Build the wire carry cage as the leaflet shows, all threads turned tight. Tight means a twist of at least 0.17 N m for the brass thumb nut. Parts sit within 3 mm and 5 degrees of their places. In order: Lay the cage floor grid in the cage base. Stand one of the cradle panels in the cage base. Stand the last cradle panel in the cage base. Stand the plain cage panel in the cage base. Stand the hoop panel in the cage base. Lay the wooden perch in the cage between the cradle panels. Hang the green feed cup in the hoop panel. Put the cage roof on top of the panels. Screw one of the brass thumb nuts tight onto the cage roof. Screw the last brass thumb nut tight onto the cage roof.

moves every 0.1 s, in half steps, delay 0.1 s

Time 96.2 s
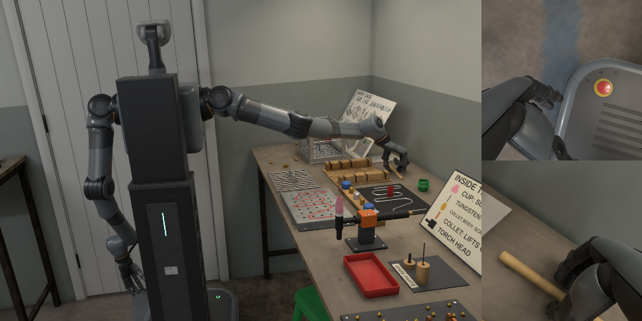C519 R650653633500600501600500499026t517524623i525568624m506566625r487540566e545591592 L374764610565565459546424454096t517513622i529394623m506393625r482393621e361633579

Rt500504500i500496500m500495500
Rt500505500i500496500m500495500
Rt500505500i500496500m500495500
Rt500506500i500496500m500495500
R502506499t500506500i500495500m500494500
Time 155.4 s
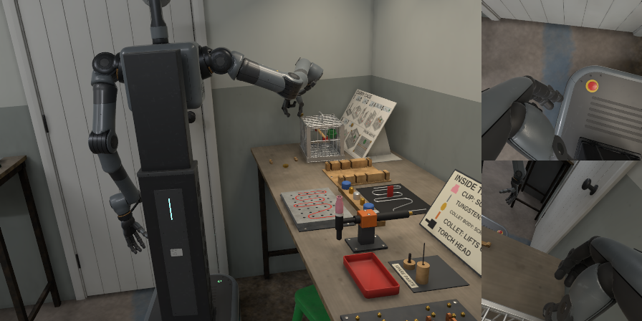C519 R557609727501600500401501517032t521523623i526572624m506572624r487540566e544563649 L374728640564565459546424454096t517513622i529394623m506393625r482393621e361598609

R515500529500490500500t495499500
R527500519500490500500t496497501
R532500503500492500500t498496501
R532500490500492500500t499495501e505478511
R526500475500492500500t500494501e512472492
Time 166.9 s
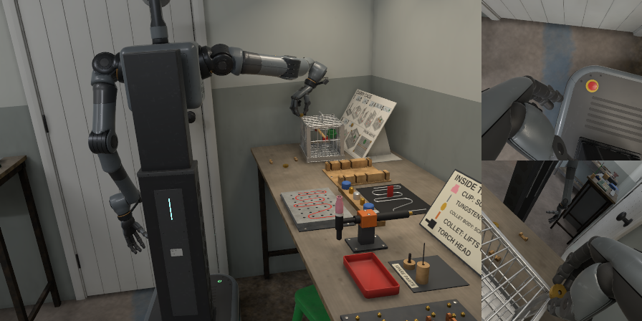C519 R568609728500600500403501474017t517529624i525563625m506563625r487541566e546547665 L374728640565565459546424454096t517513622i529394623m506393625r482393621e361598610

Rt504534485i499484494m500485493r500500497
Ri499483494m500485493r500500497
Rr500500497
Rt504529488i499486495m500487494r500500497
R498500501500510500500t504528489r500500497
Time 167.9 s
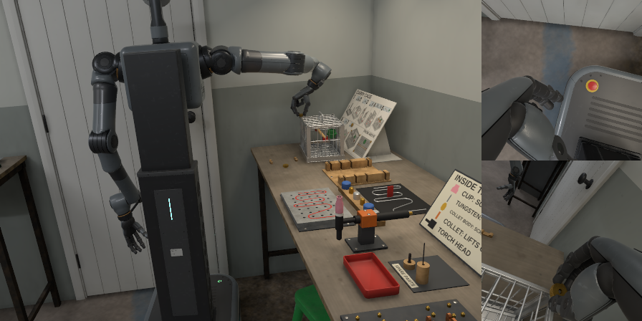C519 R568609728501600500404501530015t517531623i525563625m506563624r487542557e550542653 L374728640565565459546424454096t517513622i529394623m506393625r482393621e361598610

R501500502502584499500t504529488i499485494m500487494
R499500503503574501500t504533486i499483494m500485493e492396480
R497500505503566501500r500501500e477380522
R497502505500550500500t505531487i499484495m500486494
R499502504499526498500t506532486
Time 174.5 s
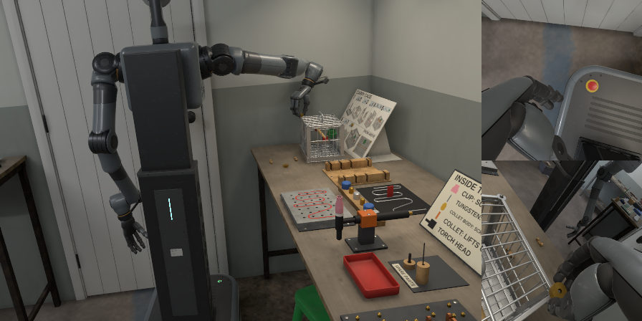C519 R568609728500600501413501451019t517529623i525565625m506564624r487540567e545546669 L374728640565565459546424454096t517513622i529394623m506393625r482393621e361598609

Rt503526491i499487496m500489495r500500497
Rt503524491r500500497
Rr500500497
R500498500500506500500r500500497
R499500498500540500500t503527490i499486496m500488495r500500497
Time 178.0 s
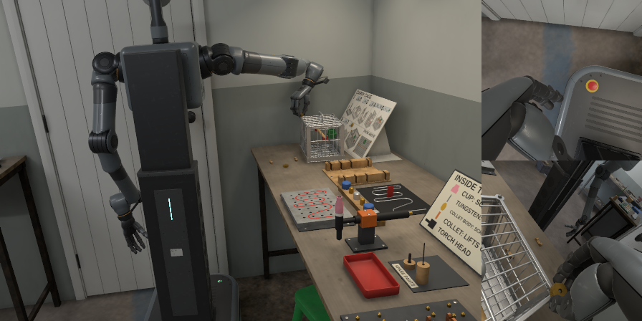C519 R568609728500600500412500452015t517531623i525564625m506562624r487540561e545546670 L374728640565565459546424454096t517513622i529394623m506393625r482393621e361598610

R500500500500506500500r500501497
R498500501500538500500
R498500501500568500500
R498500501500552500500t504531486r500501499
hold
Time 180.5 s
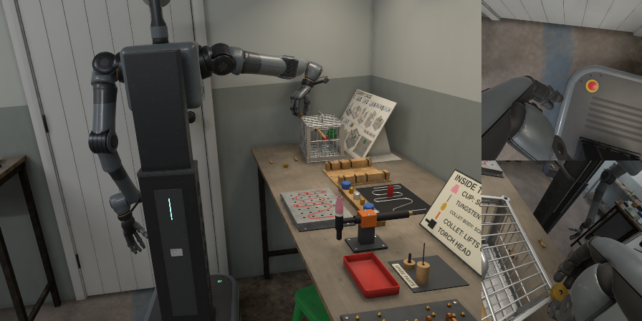C519 R568609728501600501415501448024t516526623i525567625m506567625r487540566e545547669 L374728640565565459546424454096t517513622i529394623m506393625r482393621e361598610

R499500503500504500500t501505500i499494500m500494500
R500500500500504500500t500506500i500499500m500499500
R501500502500506500500t501513496i499493498m500493497r500501499
Rt503525491i499487495m500487494r500500497
R498500501500502500500t505534484i499481493m500482491
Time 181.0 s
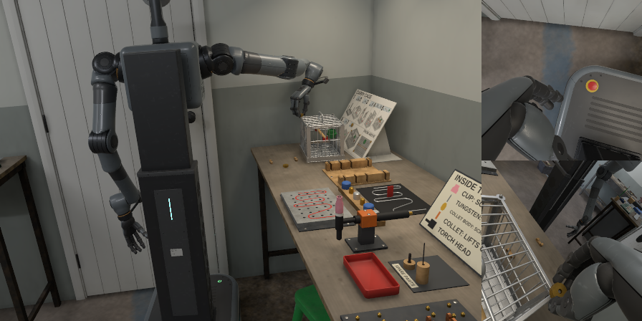C519 R568609728501600500413501451016t516531624i525564625m506563625r487540565e545547669 L374728640565565459546424454096t517513622i529394623m506393625r482393621e361598610

Rt505533485r500500497
Rr500500497
Rm500484492r500500497
R498498501500506500500r500500497e502494499
R498498501500540500500e511488480
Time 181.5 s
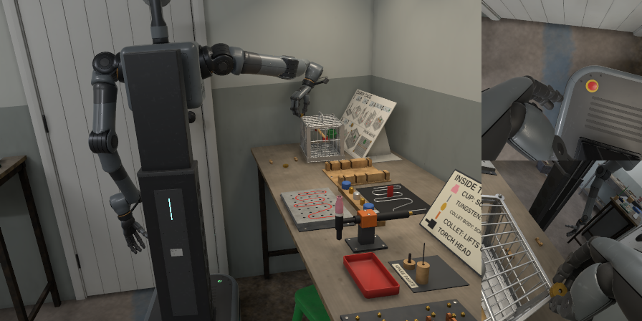C519 R568609728501600500412501452015t516531623i525563625m506562624r487540561e545547669 L374728640564565459546424454096t517513622i529394623m506393625r482393621e361598610

R498498501500568500500r500501497
R498498501501552502500t505529488i499483494m500485494
Rt505525491i499486495m500488495r500501498
Ri499487495r500501499
Rt506528488i499485494m500486493r500501499
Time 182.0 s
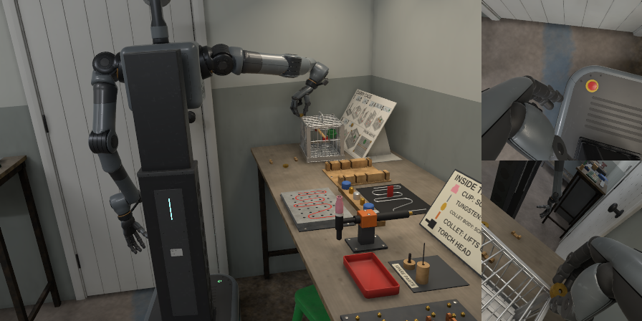C519 R568609728500600500401500484015t515531623i525563625m506563625r487542557e547545663 L374728640564565459546424454096t517513622i529394623m506393625r482393621e361598610

R499498503502504499500t507533485i499482493m500484492r500501499
R499498503502524499500
R499498503500540500500
R499498503500530500500
R499498503500512500500
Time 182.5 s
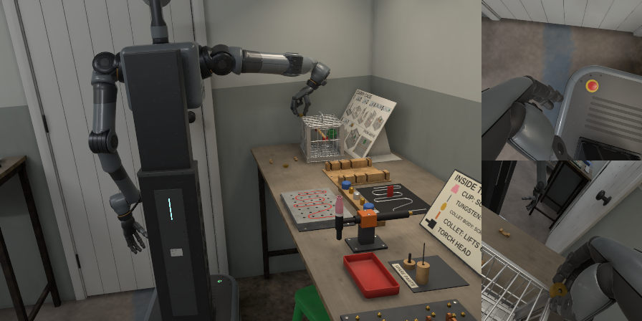C519 R568609728500600500400500503015t515531623i525563624m506562624r486543556e548543659 L374728640564565459546424454096t517513622i529394623m506393625r482393621e361598610

hold
hold
R497498503502528499500
R497498503502550499500e512462459
R499498503500538500500
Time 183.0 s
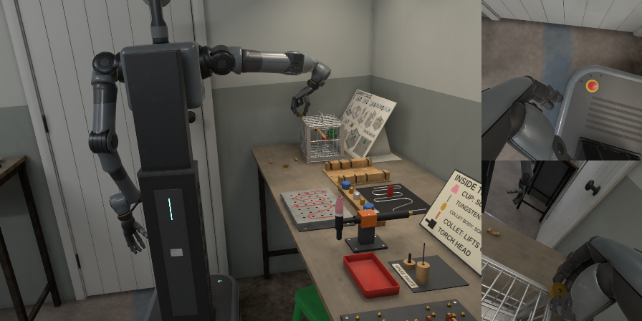C519 R568609729500600500403500523014t514531623i525563625m506560623r486543556e550539654 L374728640564565459546424454096t517513622i529394623m506393625r482393621e361598610

Rt509533485m500488494
hold
hold
R498498501502516499500
R497498499502530499500
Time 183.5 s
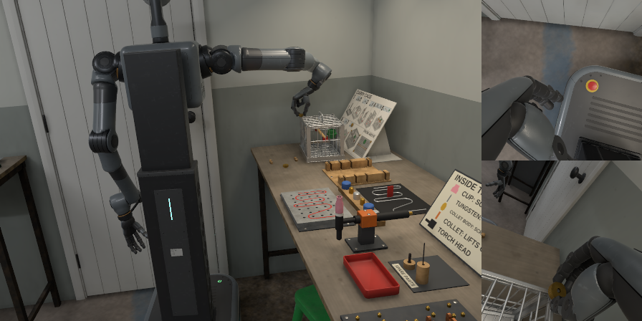C519 R568609729500600500406500533014t514531623i525563625m506560623r486543556e550537651 L374728640564565459546424454096t517513622i529394623m506393625r482393621e361598610

R497498499500522500500
hold
Rt512533485m500488495
hold
R497498499500502500500
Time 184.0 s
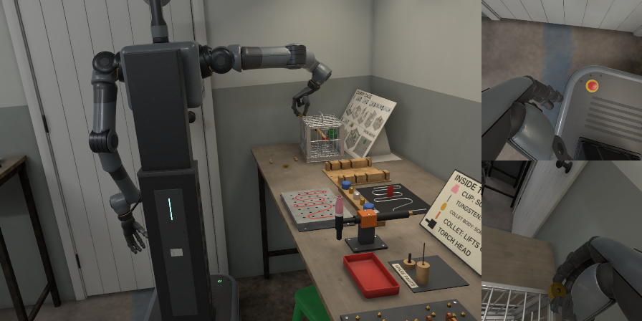C519 R568609729500600500409500542014t514531623i525563625m506559623r486543556e551535649 L374728640564565459546424454096t517513622i529394623m506393625r482393621e361598610

R497498499500514500500
R497498497499524498500
R497498497499520498500
R495498497500508500500
hold
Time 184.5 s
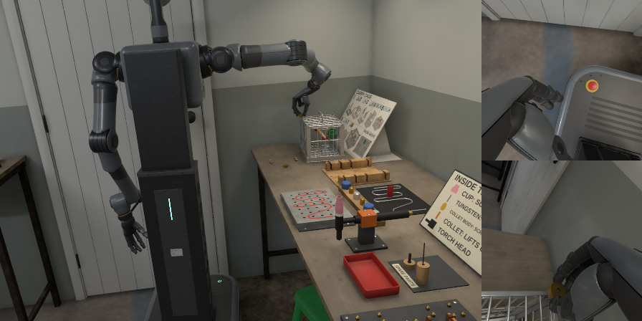C519 R568609729501600500415500553014t516530623i525563625m506559624r486543556e551531647 L374728640564565459546424454096t517513622i529394623m506393625r482393621e361598610

hold
R497498499t505518494i499490497m500495498
R497496499t499500500i500499500m500499500
Rt500499500i500501500m500501500
R499490498t500499500i500502500m500501500
R499466498t501500500i500502500m500502500
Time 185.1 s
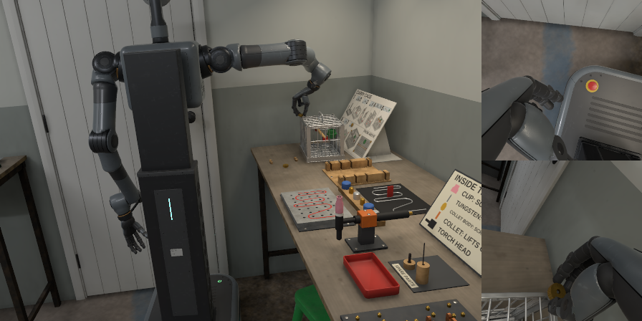C519 R567609729500600500415500553019t516527624i525564625m506561624r486543556e551530646 L374728640565565459546424454096t517513622i529394623m506393625r482393621e361598610

R500442500t500499500i500503500m500502500
R499438498t500493500i501508500m500509500r500499504
R500446500t500488500i501513500m500514500r500499505
R500468500t501489500i501511500m500514500r500500506
Ri501506500r500499506
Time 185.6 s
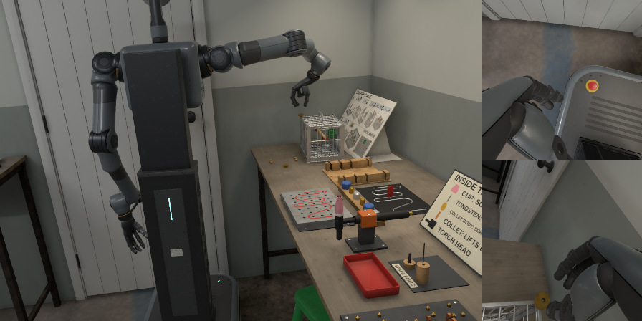C519 R567595729501600500415500553039t516519624i526576625m506573624r487542560e550520646 L374728640565565459546424454096t517513622i529394623m506393625r482393621e361598610

Rt500497500
Rr500499503
R500500500
Rr500500501
B497500500
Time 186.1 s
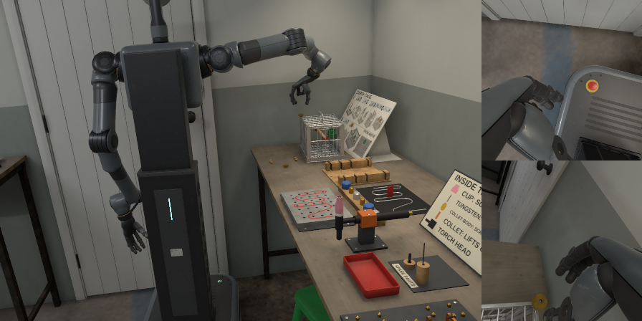C519 R567595729500600500415500553048t517514624i526579625m506579624r487540566e550520646 L374728640565565459546424454096t517513622i529394623m506393625r482393621e361598610

B489500500
B477500500
B464500500
B454500500
B446500500
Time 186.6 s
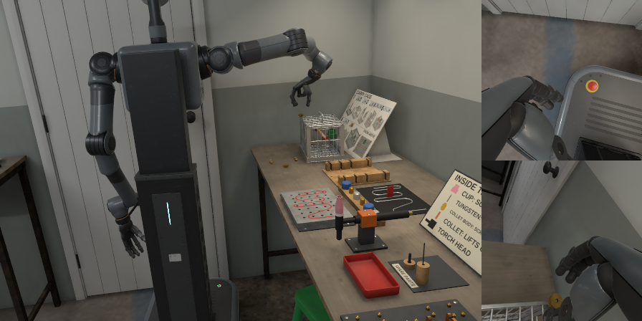C519 R567595718500600500415501553048t517514624i526579625m506579624r487541566e550521637 L374728629565564459546424454096t517513622i529394623m506393625r482393621e361598601

B440500500
B437500500
B436500500
B438500500
B442500500
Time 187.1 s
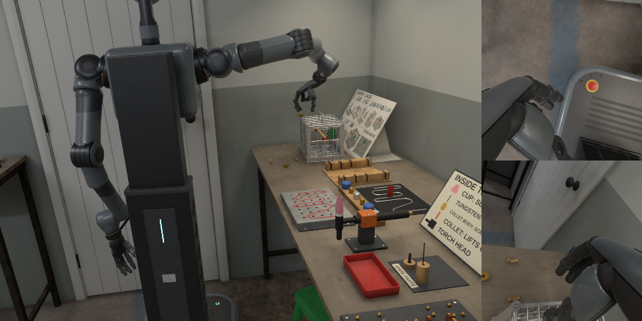C519 R567595684500600500415500553048t517514624i526579625m506579624r487541566e550521605 L374728595565565459547424454096t517513622i529394623m506393625r482393621e361598569

B449500500
B457500501
B468500501
B480500500
B492500501
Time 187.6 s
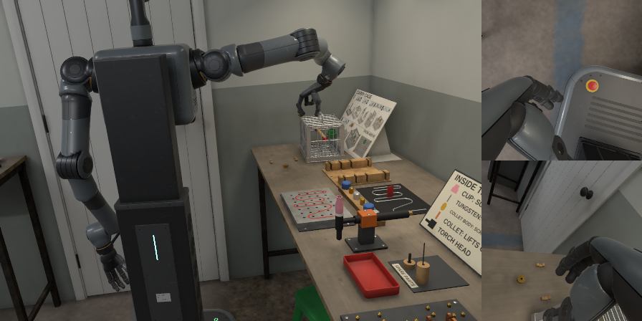C519 R567594659500600501415500553048t517514624i526579625m506579624r487541566e550520577 L374728570565565460547425454096t517513622i529394623m506393625r482393621e361598541

B499500509
B501500523
R497500505 B500500541
R496498501 B500500555
R496498499 L499500496 B500500565
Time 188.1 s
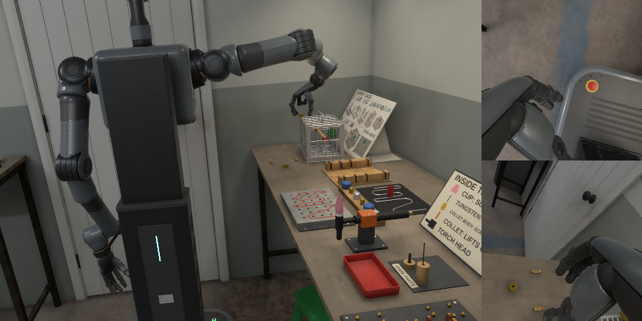C519 R555595675500600500410500543048t517514624i526579625m506579624r487541566e547521590 L372728565568565466551424459096t517513622i529394623m506393625r482393621e363598534

B500500569
R499500503 B500500570
B500500566
B500500559
B500500547
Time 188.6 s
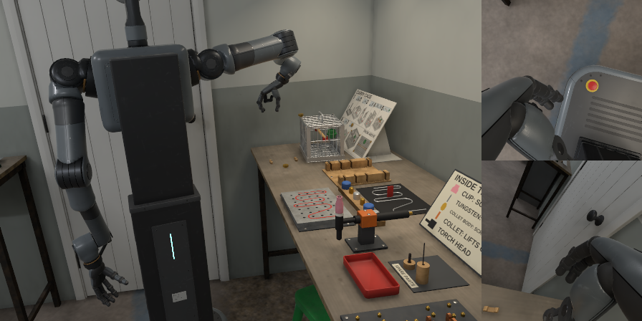C519 R521595704500600500402500520048t517514624i526579625m506579624r487541566e534521620 L371728552575565484560424473096t517513622i529394623m506393625r482393621e369598520

B500500533
R504500499 B500500516
R506500498 L501500502 B502500501
B507500487
B513500476
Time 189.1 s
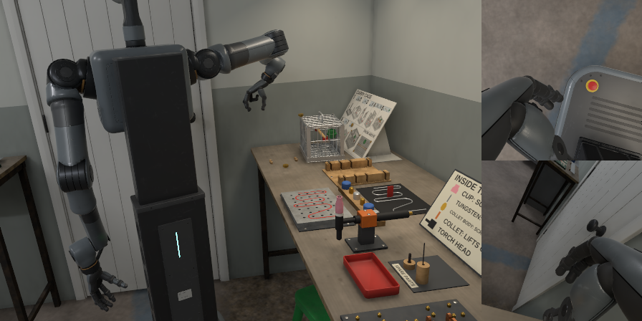C519 R513594709500600501401500514048t517514624i526579625m506579624r487541566e530521626 L371728551575565489561425476096t517513622i529394623m506393625r482393621e371598518

R501502502 B519499465
B525499456
R501502502 L499500503 B531499447
B536498441
R502502499 B540498432
